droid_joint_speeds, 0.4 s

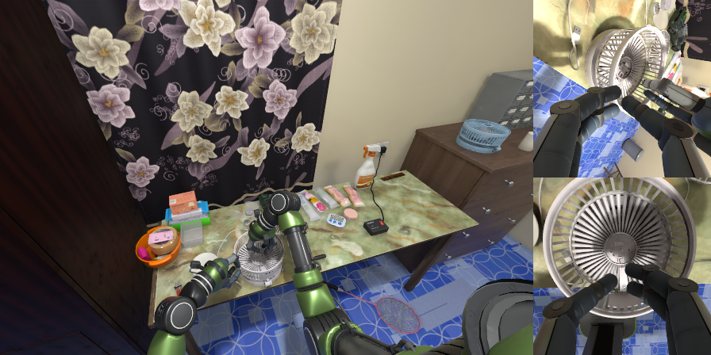R joints 0 22 98 44 -110 104, 592 -151 858, 10 1 -99, 6 -100 0, 9, tips 0 -14 145, 12 12 146, -12 12 146. L joints -21 -6 119 48 -39 137, 525 -49 890, 47 -53 -71, 47 -53 71, 0, tips 0 8 146, 12 -10 147, -12 -10 147. Torso joints 534. Camera 116 -26 1554, 76 -23 -61, -29 -96 0

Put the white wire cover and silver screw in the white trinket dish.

[-0.01, 0.03, -0.17, 0.00, -0.05, 0.01, 0.93, 0.000, 0.000, 0.000, 0.000, 0.000, 0.000, 0.000, 0.000, 0.000, -0.04, 0.06, -0.12, 0.01, 0.07, -0.04, 1.00, 0.000, -0.021, -0.010, 0.000, 0.016, -0.007, 0.000, 0.016, -0.007, 0.000]
